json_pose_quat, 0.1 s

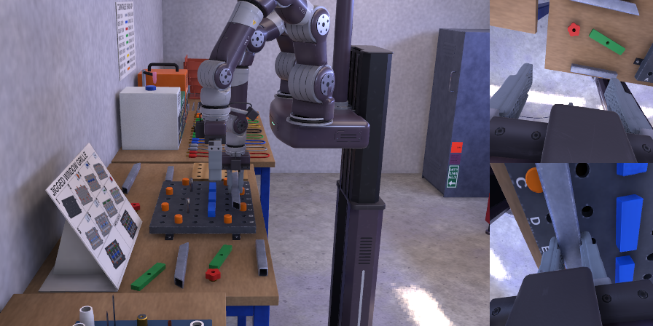R 262 -39 81, 0 0 -100, 100 0 0, 25. L 323 434 300, 0 0 -100, 0 -100 0, 94. Base. Camera 309 1671 692, -4 -96 -29, -100 4 2
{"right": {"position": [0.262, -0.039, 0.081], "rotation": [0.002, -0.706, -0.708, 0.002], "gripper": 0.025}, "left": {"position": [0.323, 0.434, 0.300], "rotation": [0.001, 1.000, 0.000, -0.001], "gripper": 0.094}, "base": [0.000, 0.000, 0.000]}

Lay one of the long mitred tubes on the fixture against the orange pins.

{"right": {"position": [0.263, -0.039, 0.081], "gripper": 0.000}, "left": {"rotation": [0.000, 1.000, 0.000, 0.000]}}
